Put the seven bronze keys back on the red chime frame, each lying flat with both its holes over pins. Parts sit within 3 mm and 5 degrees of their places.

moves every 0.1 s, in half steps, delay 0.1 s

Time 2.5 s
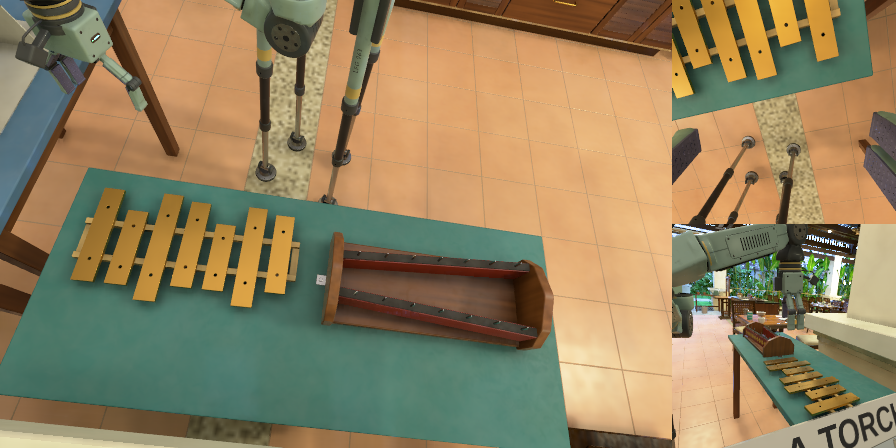C565 R419639367505599488406509534120e412616457

B500523500
B500518500
B500513500
B500507500
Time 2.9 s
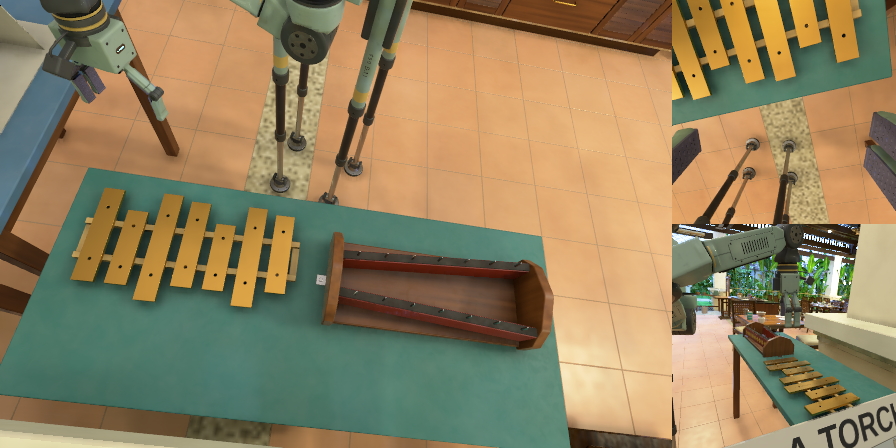C565 R428639363505599488406509534120e423616453

hold
hold
hold
hold
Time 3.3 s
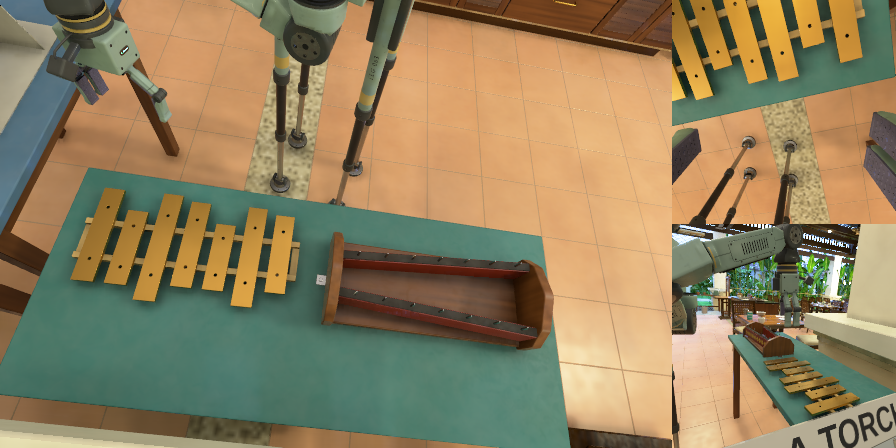C565 R428639363505599488406509534120e423616453

R510508489500500500460
R519516477499498503460
R534528460501494506460
R546538446501492509460
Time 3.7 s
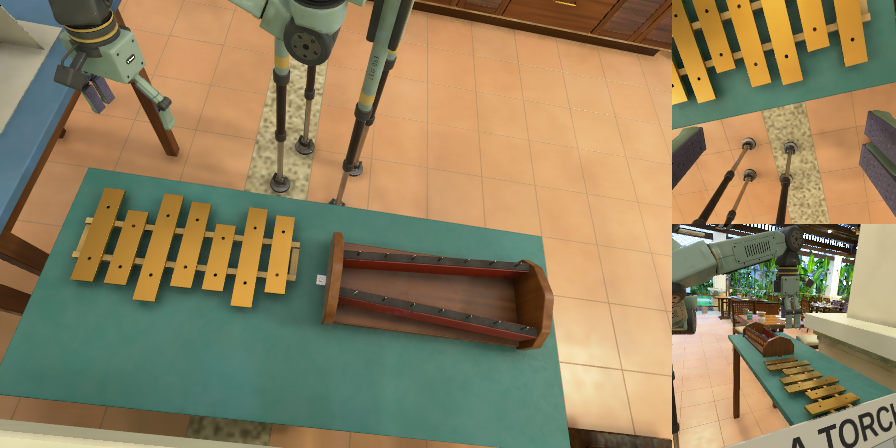C565 R431641360504599488406508533111e423616451

R556546435499490510460
R560550430500490512460
R560552430499488514464
R562556429500486516500
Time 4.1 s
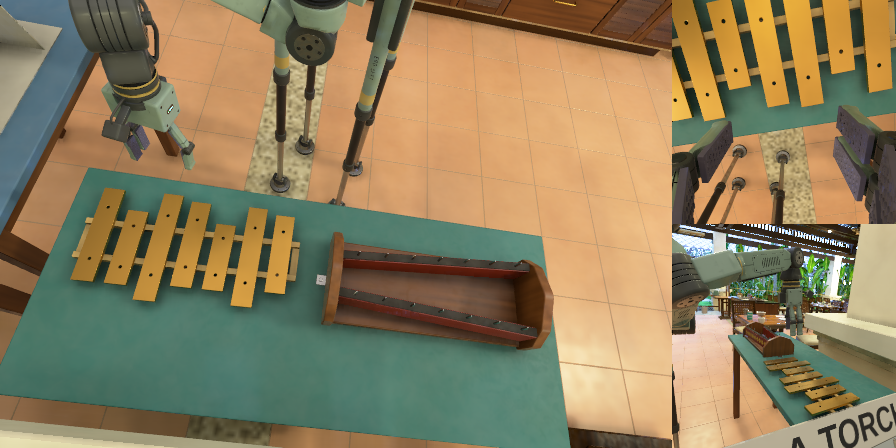C565 R444652344496599489403499525071e423614435

R560562430500484516500
R555564436499486514500e503522416
R550570444498488513500e498544417
R548578447498488513500e504540422
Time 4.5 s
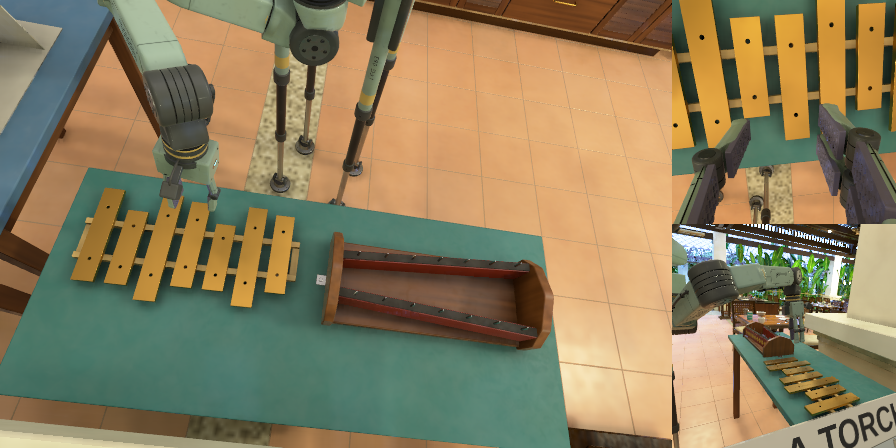C565 R455664332487599489402489515054e424615421

R537582456498488513500e507530439
R526582470499490510500
R516574483499494506500
R507564493
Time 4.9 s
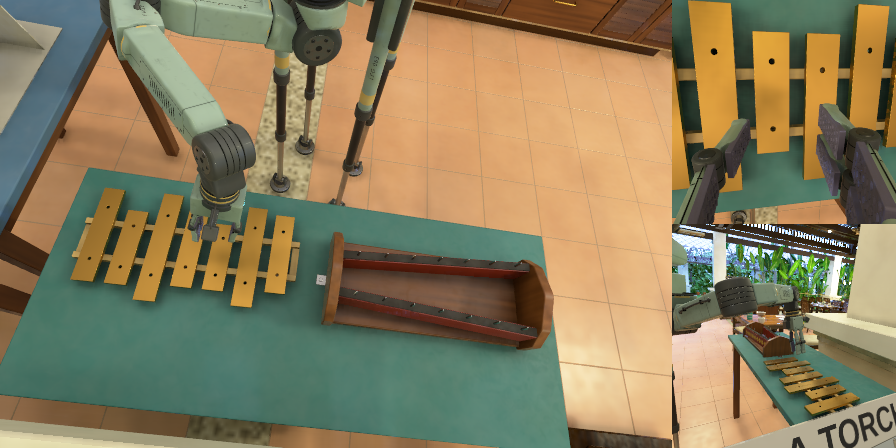C565 R462681323480597488402481508054e425622407

R501542497498500501500
R500528500
R500514500
hold
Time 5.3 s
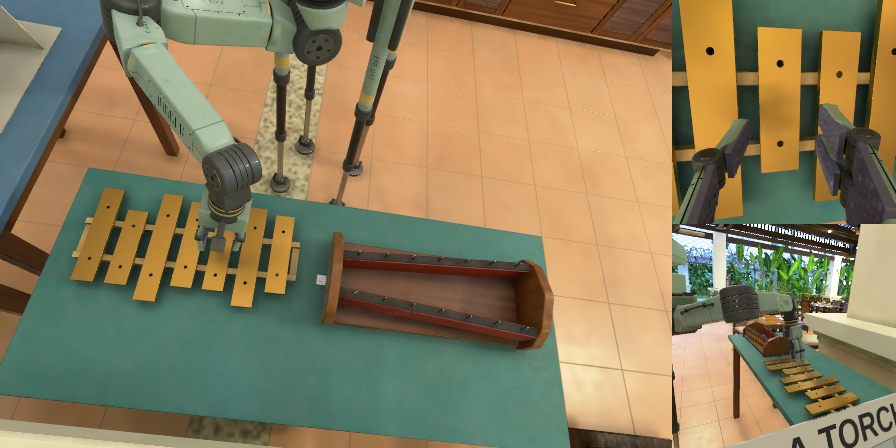C565 R463690323479597488402480508054e424626405

hold
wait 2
R495512496
R490526492500498500500
R492540491
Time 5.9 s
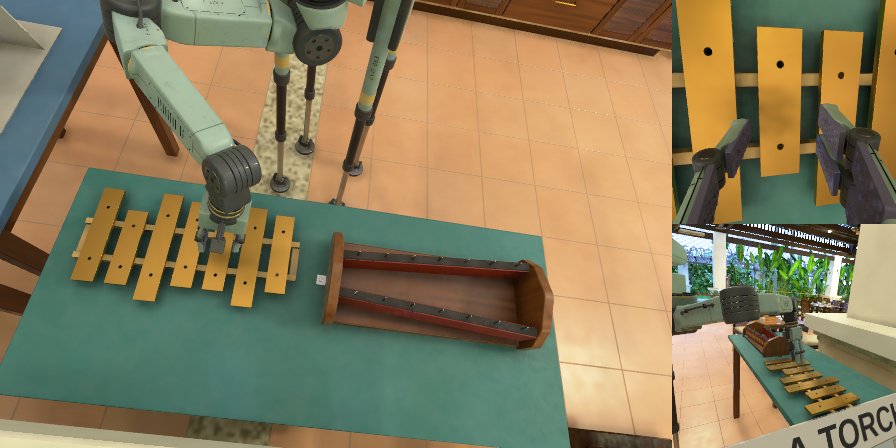C565 R462692322479597488402480508054e424627405

R493546493
R497542495
R499534498
R503524501
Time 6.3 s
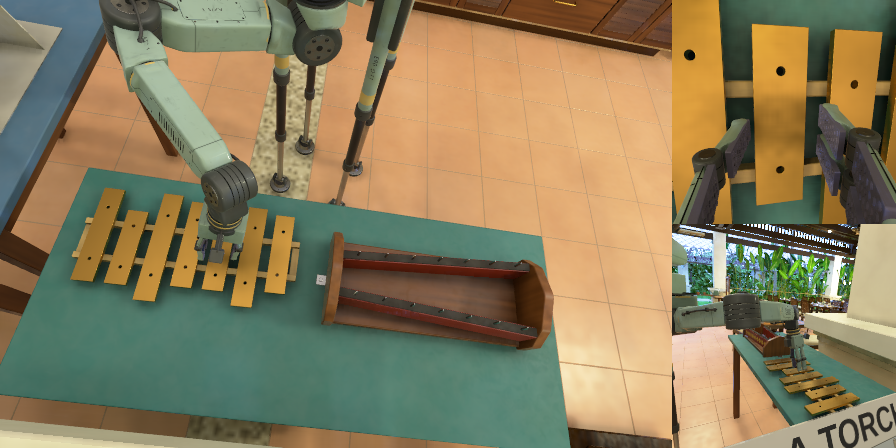C565 R461700321480597488402480507054e423631403

R501516502
R500508500
hold
hold
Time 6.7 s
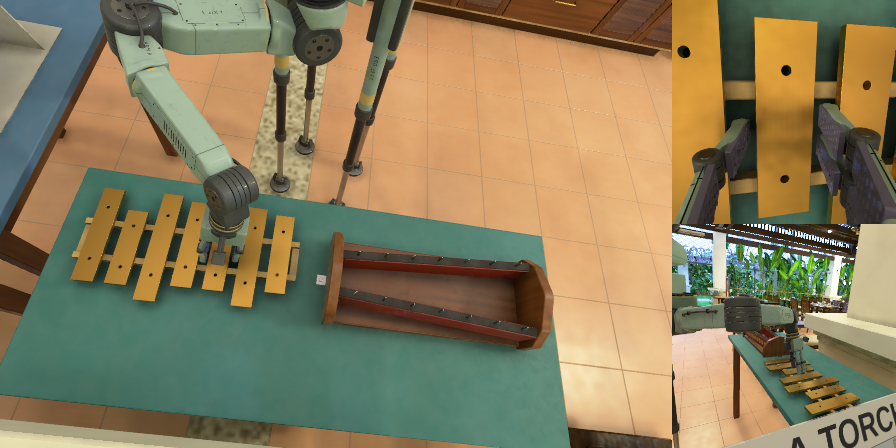C565 R461703321480597487402480507054e423633403

R500500500500500500481
hold
hold
hold
hold
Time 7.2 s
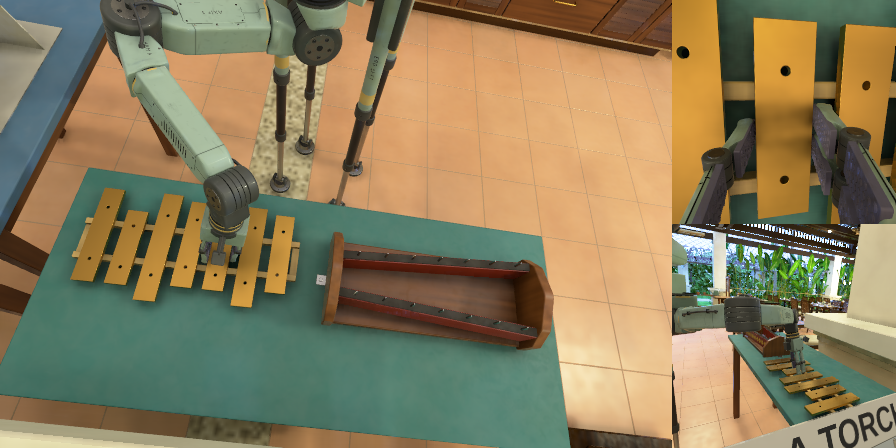C565 R461703321479597487402480507045e423633403

R500500500
hold
hold
R500484500
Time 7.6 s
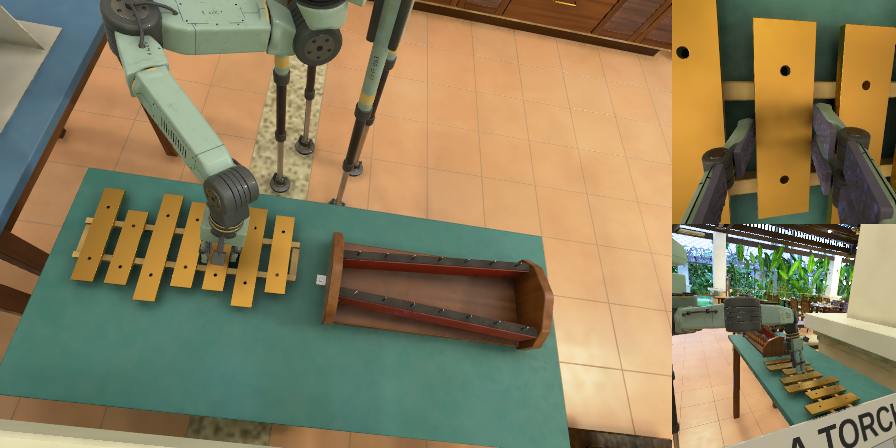C565 R461703321479597487402480507044e423633403

R503466501
R509440499
R524422497
R546416491
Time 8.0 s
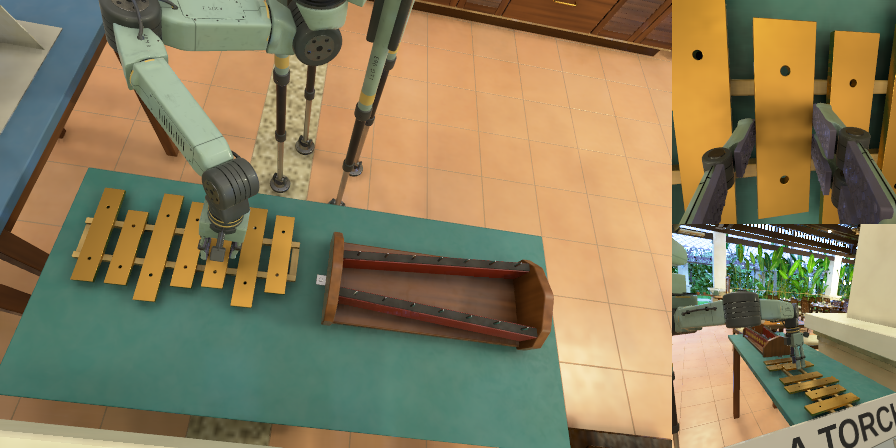C565 R462695321480597488402481507044e424630403

R566424490
R582430488
R586438487501502502500
R589444485500502500500
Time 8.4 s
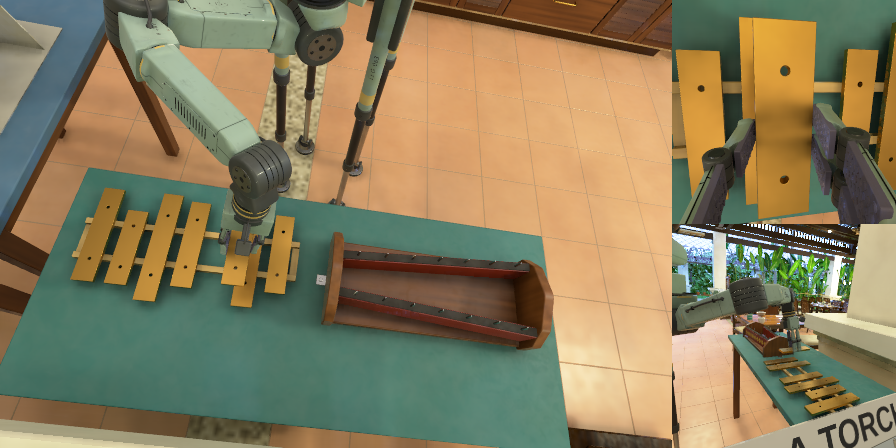C565 R477680318480597488402480507044e430621397

R594448485
R597450485498502501500
R595458486e557480444
R601464485
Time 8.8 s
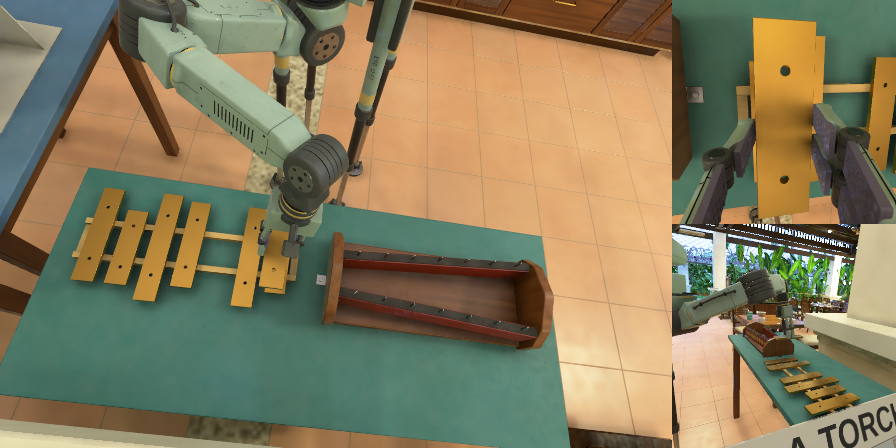C565 R496670315479597488402480509044e440614385

R600474483
R603484484499502498500
R605492485
R597498485
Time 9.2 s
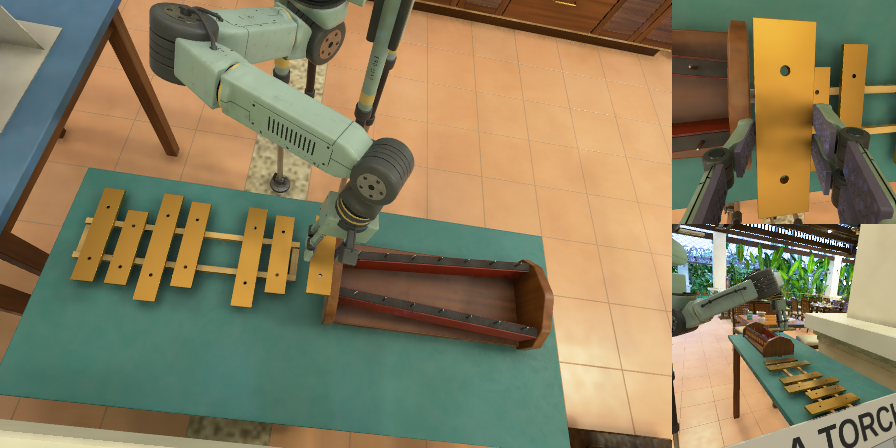C565 R518665312479597489403480510044e455611372

R586502487
R563516492
R542528495
R520530497
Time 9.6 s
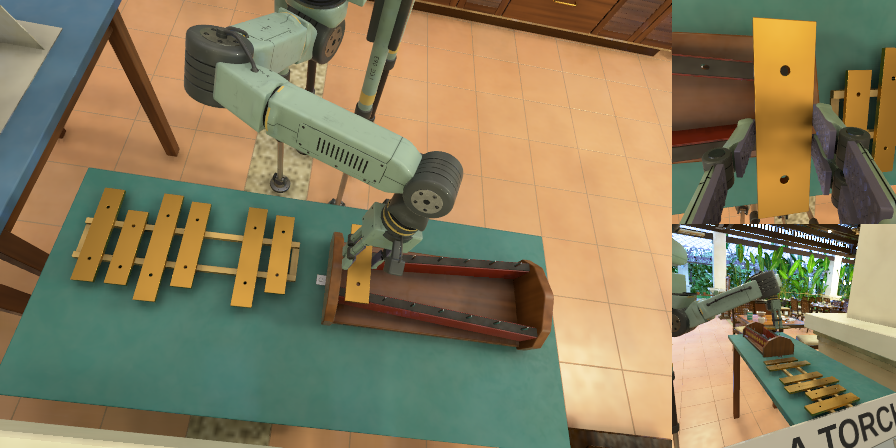C565 R534668309479597488403480510044e469612363

R509522499
hold
R498500501
hold
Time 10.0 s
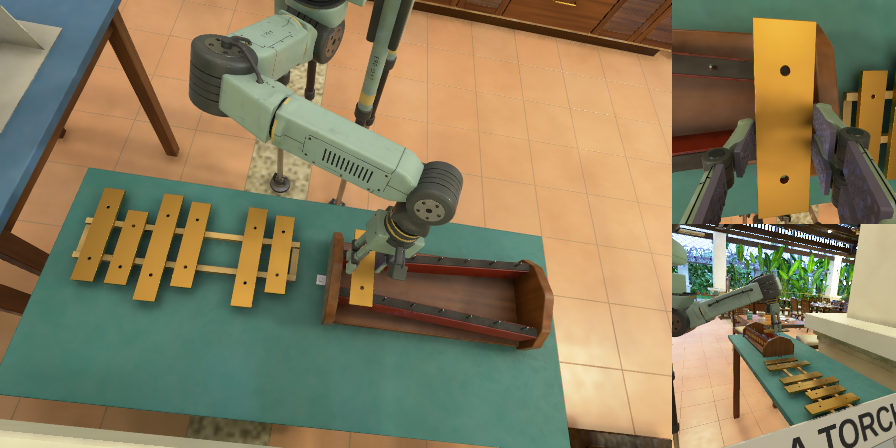C565 R536673309479597488402480510044e470614361

hold
hold
R500500500
R498504501
R498508501
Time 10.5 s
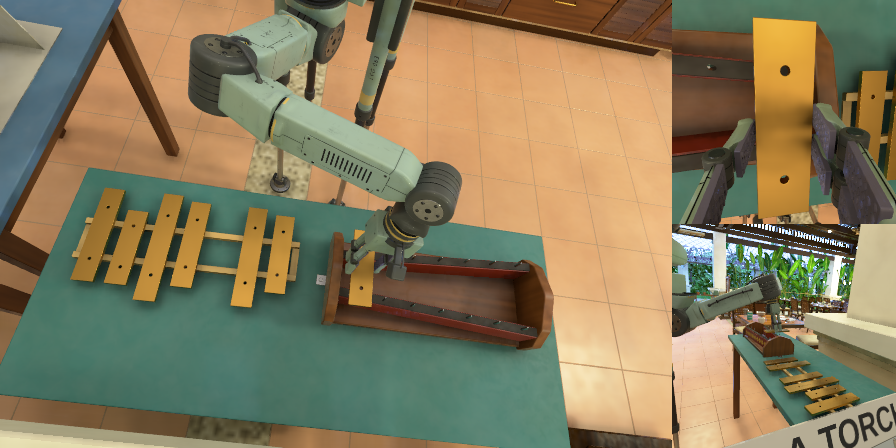C565 R536673309479597488402480510044e470614361

R498508501
R498508501
R499506503
R501506502
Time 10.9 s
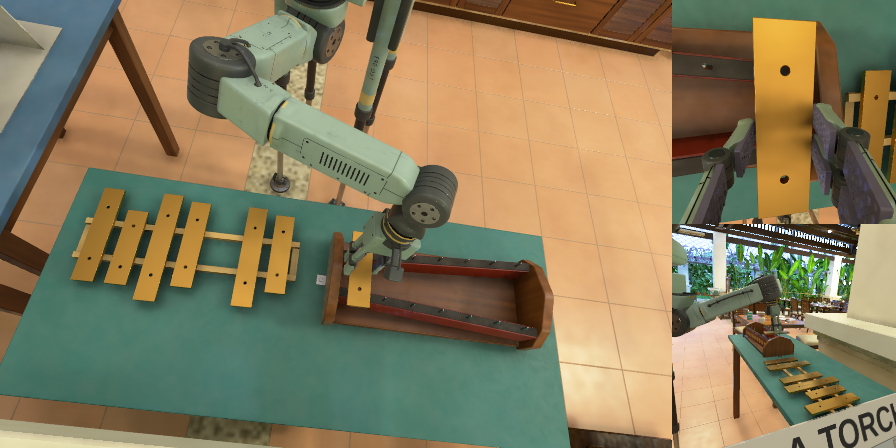C565 R535675309479597488402480510044e469615361

R501506502
R500508500
R498508501
R498508501
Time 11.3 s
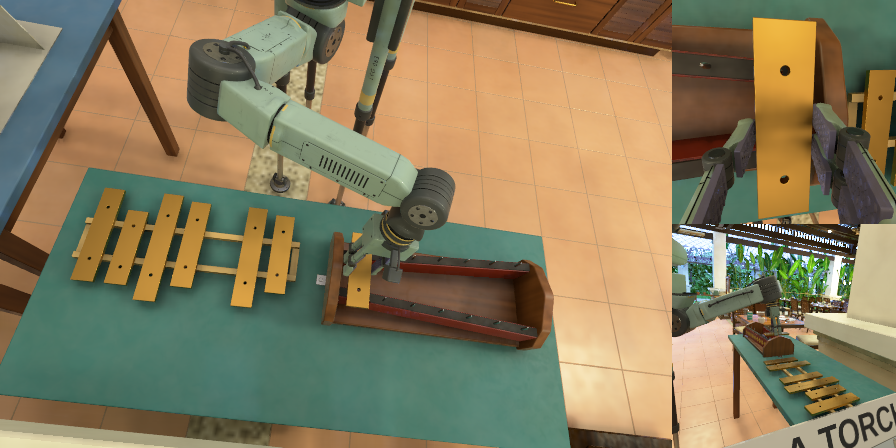C565 R535678309479597488402480510044e469616361

R501506502
R501506502
R500508500
R500508500
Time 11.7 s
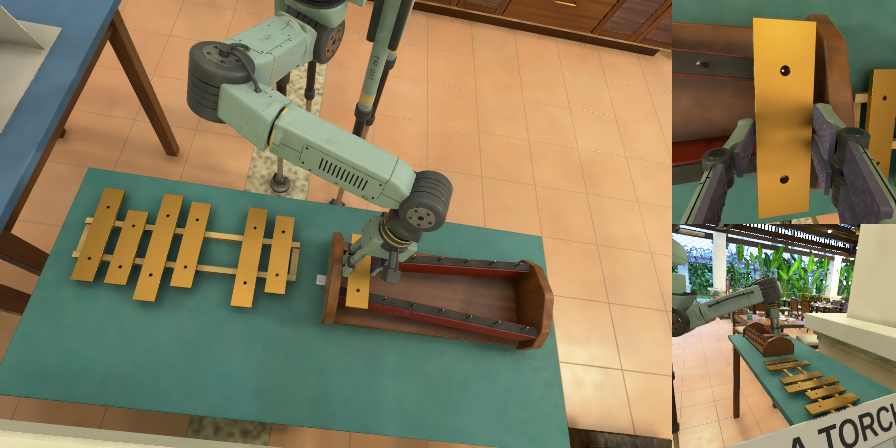C565 R535680309479597488402480510044e469617361

R500508500
R500508500
R500508500
R500508500
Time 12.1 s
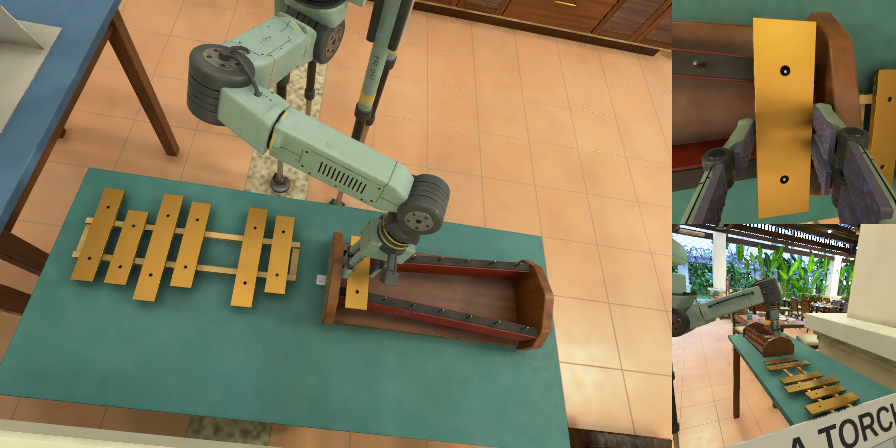C565 R535682309479597488402480510044e469618360

R498508501
R499508503
R499508503
R500506500
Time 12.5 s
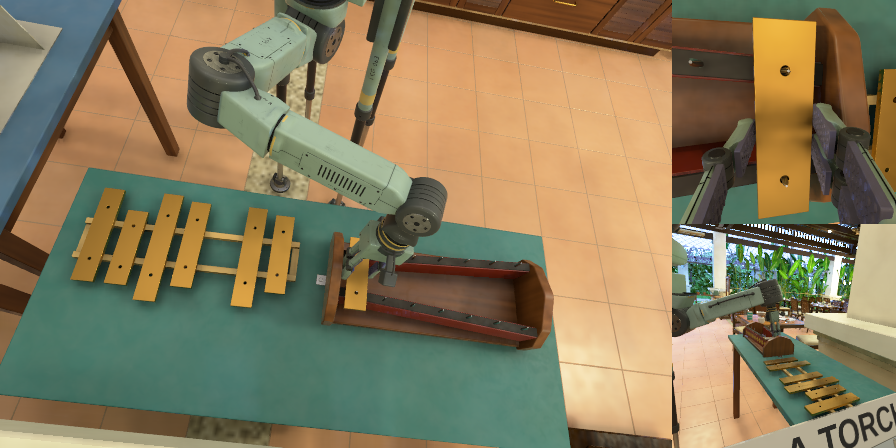C565 R535685309479597488402480510044e469619360

R500504500
hold
hold
R502498499500500500510
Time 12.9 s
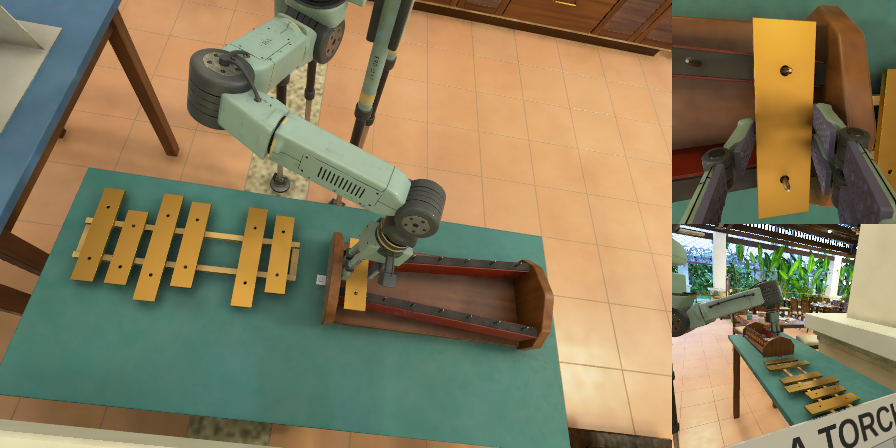C565 R535686309479597488402480510044e469619360

R502500499500500500505
hold
R500500500
R503486501
